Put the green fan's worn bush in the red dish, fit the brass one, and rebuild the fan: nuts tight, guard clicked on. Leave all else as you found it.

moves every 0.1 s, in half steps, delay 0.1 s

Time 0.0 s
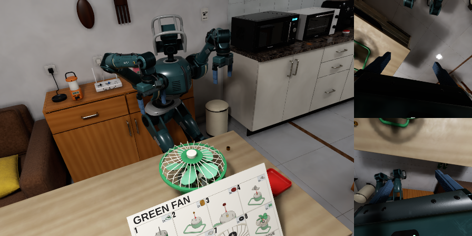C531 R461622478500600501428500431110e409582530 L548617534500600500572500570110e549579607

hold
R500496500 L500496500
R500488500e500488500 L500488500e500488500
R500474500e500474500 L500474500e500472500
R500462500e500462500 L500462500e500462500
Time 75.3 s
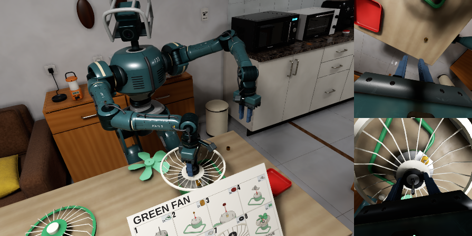C531 R500662419500600500479500402052e427605436 L563641472500600500438500578029e558571544

R500500500500390500500
R500500500500390500500
R500500500500390500500
R500500500500390500500e500494500
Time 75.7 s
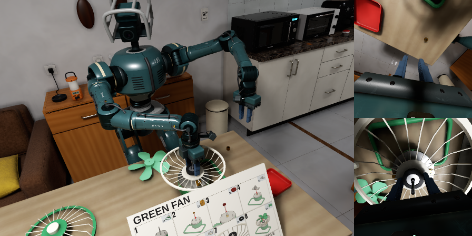C531 R500662419500600500557500418052e427604436 L563641472500600500438500578029e558571545

R500500500500390500500
R500500500500390500500
R500500500500390500500
R500500500500390500500e498492499
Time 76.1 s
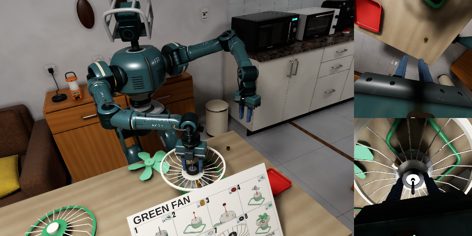C531 R500662419500600500599500486052e427603436 L563641472500600500438500578029e558571544

R500500500500390500500
R500500500500390500500
R500500500500396500500
R500500500500434500500
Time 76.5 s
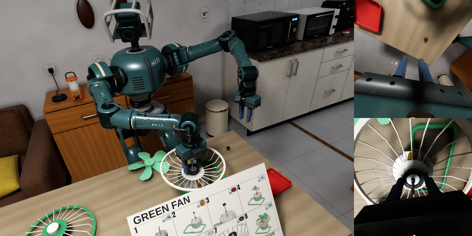C531 R500662419500600500571500570052e427603436 L563641472500600500438500579029e558571545

hold
hold
hold
R500500500500546500511e500494500
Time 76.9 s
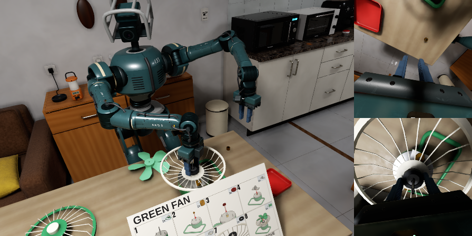C531 R500662419500600500556500583052e427603436 L563641472500600500438500578029e558571545

R500500500500592500500
R501500498500608500500
R500500500500608500500
R500500500500610500500e500500500
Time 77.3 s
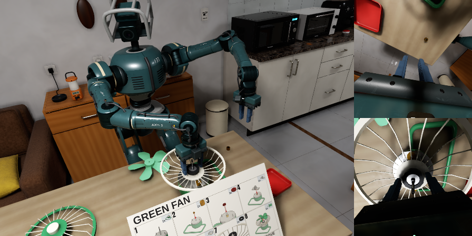C531 R500662419500600500590500543063e427603436 L563641472500600500438500578029e558571544

R500500500500610500500
R500500500500610500500
R500500500500610500500e500502500
R500500500500610500500
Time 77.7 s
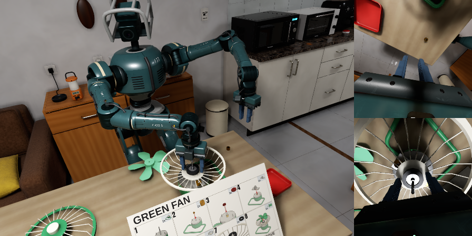C531 R500662419500600500593500463063e427604436 L563641472500600500438500578029e558571544

R500498500500610500500
R500500500500610500500e500500500
R500500500500610500500
R500500500500610500500
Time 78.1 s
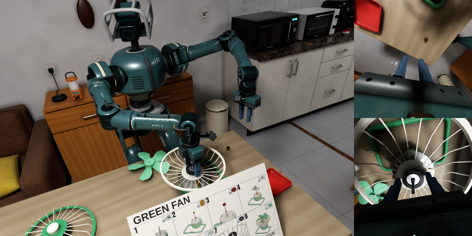C531 R500662419500600500526500403063e427604436 L563642472500600500438500578029e558571544

R500500500500610500500e500500500
R500500500500610500500
R500500500500610500500
R500500500500610500500
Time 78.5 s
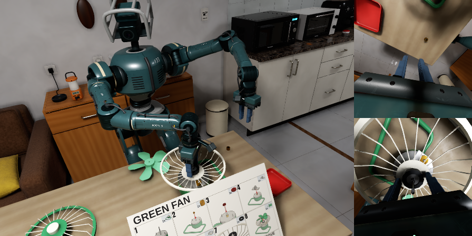C531 R500662419500600500456500410063e427604436 L563642472500600500438500578029e558571545

R500500500500610500500e500498500
R500500500500610500500
R500500500500610500500
R500502500501610498500
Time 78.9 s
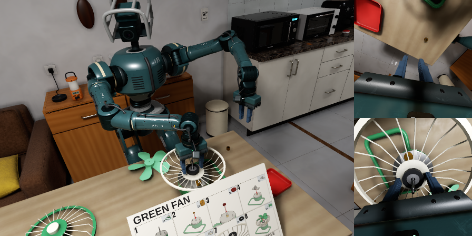C531 R500662419500600500404499471063e427605436 L563641472500600500438500578029e558571545

R500502500500610500500e497500500
R498500499500610500500
R500498500500610500500
R500500500500610500500
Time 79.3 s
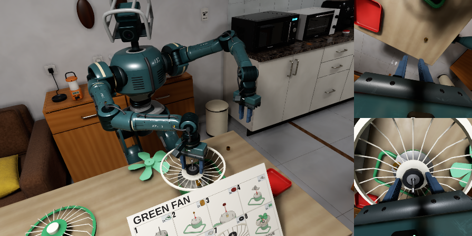C531 R500662419500600500414500551063e427605436 L563642472500600500438500578029e558571545

R500500500500602500460
R500500500500564500460
R500500500500514500460
R500500500500456500460e498490499
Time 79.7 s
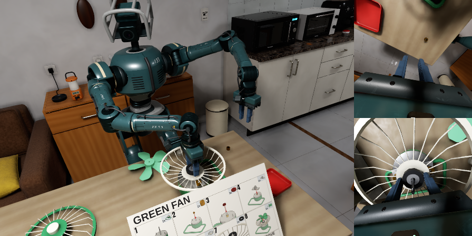C531 R500662419500600500465500594050e427607436 L563641472500600500438500578029e558571545

R500500500500412500490
R500500500500392500490
R500500500500390500490
R500500500500390500500
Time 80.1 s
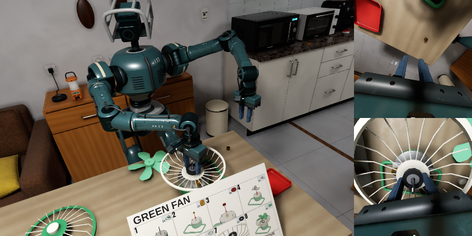C531 R500662419500600500423500563049e427606436 L563641472500600500438500578029e558571545

R500500500500390500500e498490499
R500500500500390500500
R500500500500390500500
R500500500500390500500
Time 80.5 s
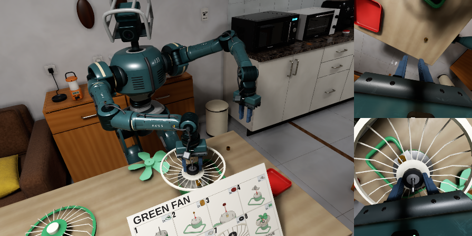C531 R500662419500600500403500476049e427605436 L563641472500600500438500578029e558571545

R500500500500390500500
R500500500500390500500e498490499
R500500500500390500500
R500500500500390500500
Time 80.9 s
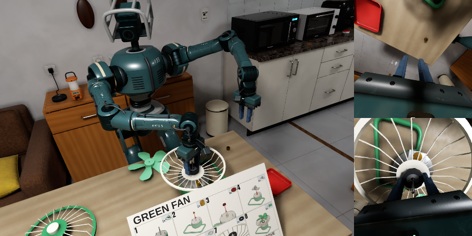C531 R500661419500600500443500418049e427604436 L563641472500600500438500578029e558571545

R500500500500390500500
R500500500500390500500
R500500500500390500500e500496500
R500500500500390500500
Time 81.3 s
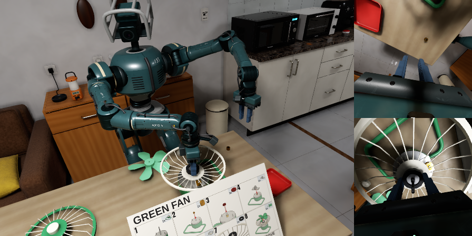C531 R500661419500600500521500402049e427604436 L563641472500600500438500578029e558571545

R500500500500392500500
R500500500500392500500e498492499
R500500500500390500500
R500500500500390500500
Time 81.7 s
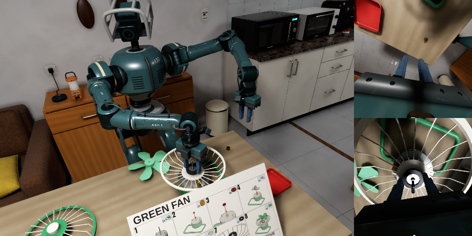C531 R500661419500600500585500448049e427603436 L563642472500600500438500578029e558571544

R500500500500390500500
R500500500500390500500
R500500500500390500500e500494500
R500500500500390500500
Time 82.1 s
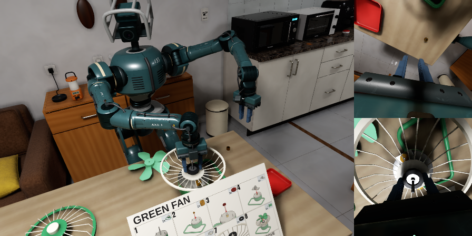C531 R500661419500600500596500527049e427603436 L563641472500600500438500578029e558571545

R500500500500398500500
R500500500500436500500
R500500500500476500500
hold
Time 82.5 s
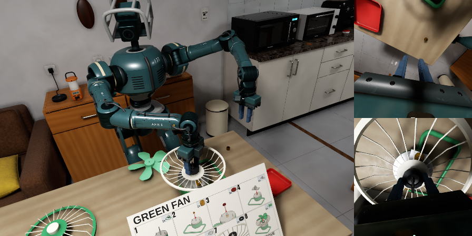C531 R500661419500600500558500582049e427602436 L563641472500600500438500578029e558571544

hold
R500500500500542500514
R500500500500584500500e503496500
R500500500500600500500
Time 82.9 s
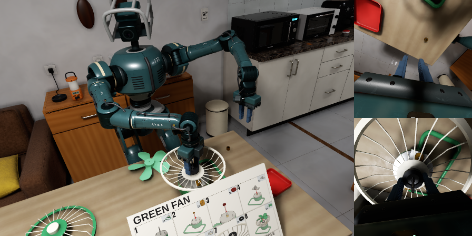C531 R500661419500600500572500569053e427602436 L563641472500600500438500578029e558571544

R500500500500600500500
R500500500500600500500
R500500500500602500500e498496499
R500500500500602500500
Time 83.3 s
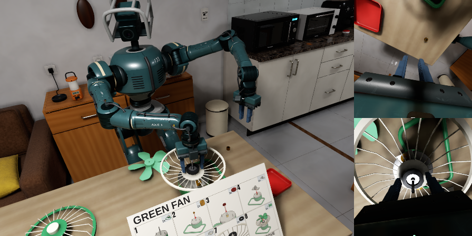C531 R500661419500600500599500511063e427603436 L563641472500600500438500578029e558571544

R500498500500600500500
R500498500500600500500
R500500500500600500500
R500502500500600500500
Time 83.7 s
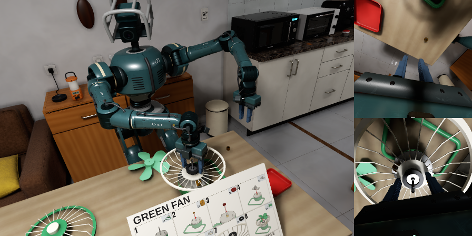C531 R500661419500600500580500440063e427603436 L563641472500600500438500578029e558571545

R500502500500602500500e502500501
R500500500500602500500
R500500500500600500500
R500502500500600500500e500502500
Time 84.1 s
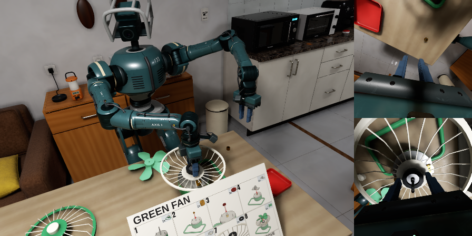C531 R500661419500600500516500401063e427603436 L563641472500600500438500578029e558571544

R500500500500600500500
R500498500501600498500
R500498500501600498500e501498498
R500500500500602500500
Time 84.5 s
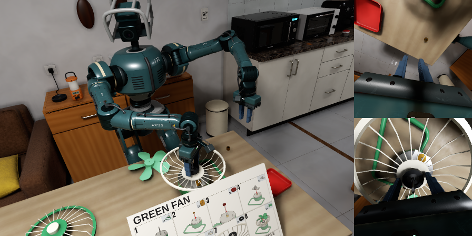C531 R500661419500600500445500416063e427604436 L563641472500600500438500579029e558571544

R500500500500594500460
R500500500500556500460
R500500500500510500460
R500500500500458500490
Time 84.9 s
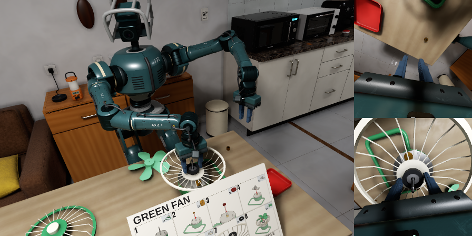C531 R500661419500600500407500464053e427605436 L563641472500600500438500578029e558571544

R500500500500418500490
R500500500500400500490e498492499
R500500500500396500500
R500500500500396500500
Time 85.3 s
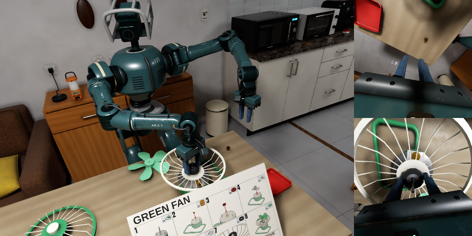C531 R500661419500600500435500424052e427604436 L563642472500600500438500578029e558571545

R500500500500396500500
R500500500500396500500
R500500500500396500500e500492500
R500500500500396500500
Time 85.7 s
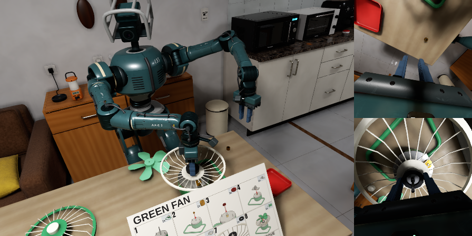C531 R500661419500600500507500400052e427604436 L563641472500600500438500578029e558571545

R500500500500394500500
R500500500500394500500
R500500500500396500500
R500500500498396499500e501496498
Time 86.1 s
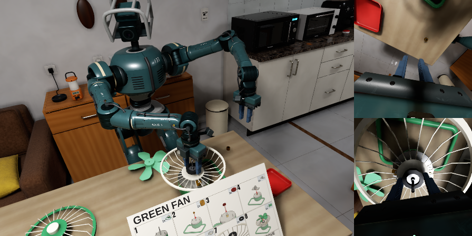C531 R500661419500600500576500435052e427603436 L563641472500600500438500578029e558571544

R500500500498396499500
R500500500500396500500
R500498500500396500500e498492499
R500496500500396500500
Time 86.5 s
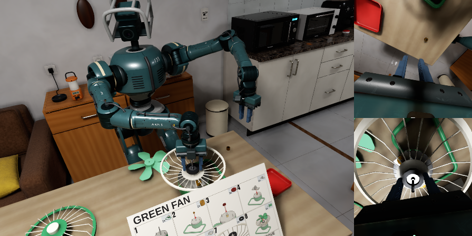C531 R500661419500600500599500516052e427602436 L563642472500600500438500578029e558571544

R500496500500396500500
R501496498498396499500
R500498500500404500500
R500498500500440500500
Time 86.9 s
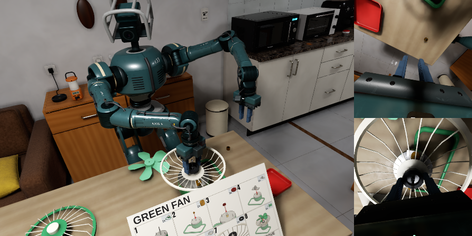C531 R500660419500600500566500575052e427602436 L563641472500600500438500579029e558571545

R500498500500478500500
hold
hold
R500470500e498478499
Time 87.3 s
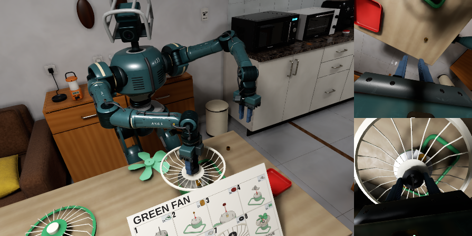C531 R500660419500600500544500590052e427602436 L563641472500600500438500578029e558571545

R500442500e497462498
R500428500
R501434508502502501500
R508448545501514498500
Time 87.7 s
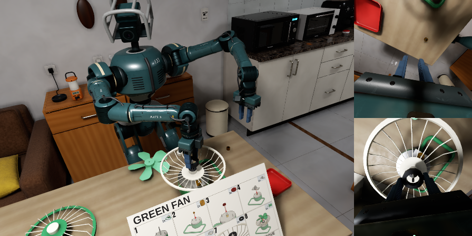C531 R500650419500600499544501590052e426596435 L563642472500600500438500578029e558572545

R513470584500530500500
R514490602500538500500
R515506608500538500500
R515520608502538501500
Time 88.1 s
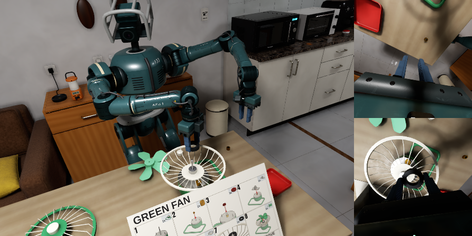C531 R503643437500600499563500578052e428594436 L563641472500600500438500578029e558572545

R517528605502538501500e526510513
R515540601503538500500e530514513
R513550597500538500500
R512562588500538500500
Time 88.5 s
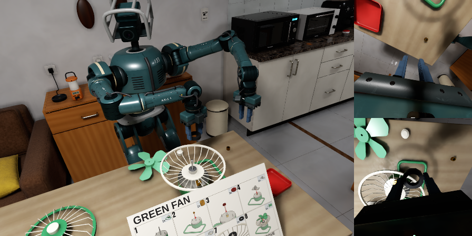C531 R506650460500600500582500557052e434597439 L563641472500600500438500578029e558571544

R510572579500538500500
R508586565501538498500
R508594552501538498500
R504602534500540500500
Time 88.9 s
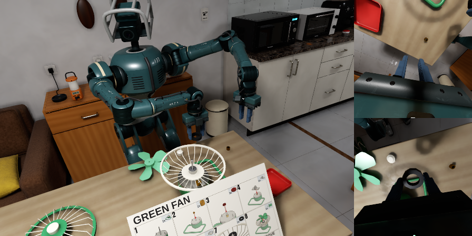C531 R507664474500600500594500535052e439604443 L563641472500600500438500578029e558571544

R502600520500536500500e512548520
R501572508500522500500e503534512
R500538500e502518507
R500524500
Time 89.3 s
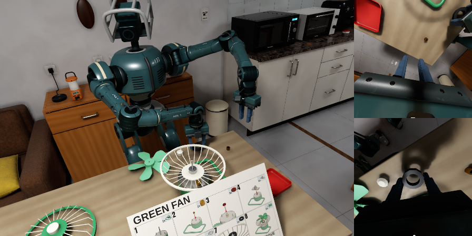C531 R508684480500600500599500512052e442615447 L563641472500600500438500578029e558571544

R500522500
R500514500
hold
hold
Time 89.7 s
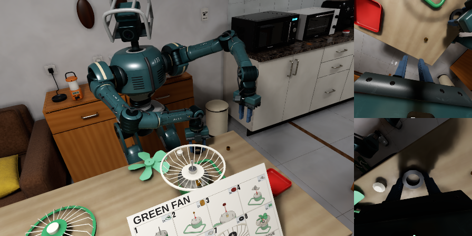C531 R508688480500600500599500511052e442617448 L563641472500600500438500578029e558571544

R498504499500500500510
hold
hold
hold
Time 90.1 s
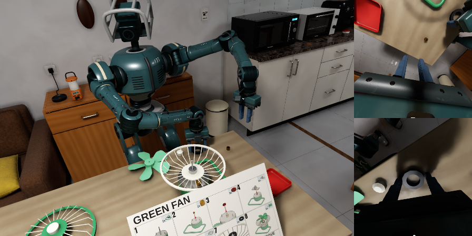C531 R508688480500600500599500511062e442617448 L563642472500600500438500578029e558571544

R501494498500502500500
R501478498500514500500
R500464500500534500500
R500474500500566500500
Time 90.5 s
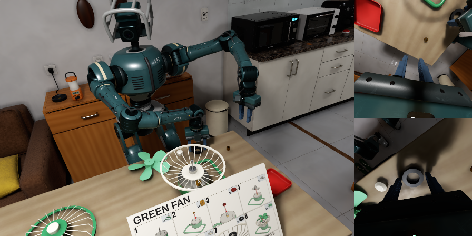C531 R508685479500600500600500504062e442616447 L563641472500600500438500578029e558571545

R500492500500594500500
R500500500500608500500
R500500500500612500500e496512502
R500500500500612500500
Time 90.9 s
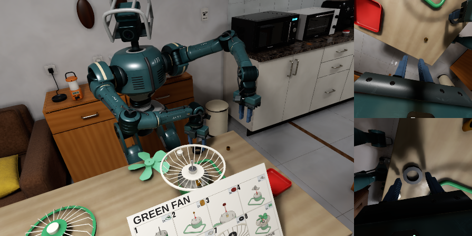C531 R508683479500600500579500438062e441618447 L563641472500600500438500578029e558571545

R500500500500612500500
R500502500500612500500e498514503
R500502500500610500500
R500500500500610500500
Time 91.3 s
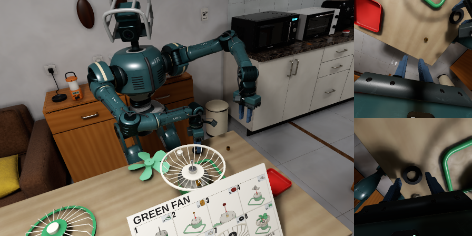C531 R508683479500600500507500400062e440621448 L563642472500600500438500578029e558571544

R500492500500606500495
R495456496500580500500
R491416488500552500495
R483400474500538500500e487452472
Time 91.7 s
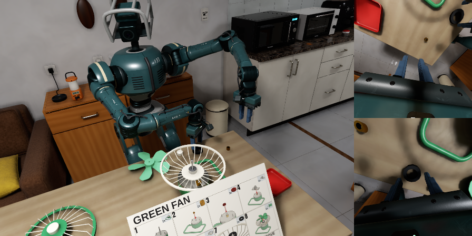C531 R508676479500600500443500418053e439623448 L563641472500600500438500578029e558571545

R474406459500534500495
R466416446500534500500
R458428437502534501495
R451440429502532501500e441460462
